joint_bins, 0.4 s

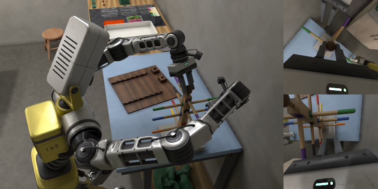R joints 119 37 -114 58 136 -89 -68, 552 -231 263, 2 43 -90, 100 -6 0, 20. L joints 110 -4 -72 51 106 -87 -17, 496 -130 338, 9 -49 -87, -98 -20 1, 30. Torso joints 299. Base. Camera -23 -724 1005, 34 66 -68, 89 -45 0

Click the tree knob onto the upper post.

128 128 128 128 128 128 128 47 123 132 127 138 125 133 131 46 128 128 128 128
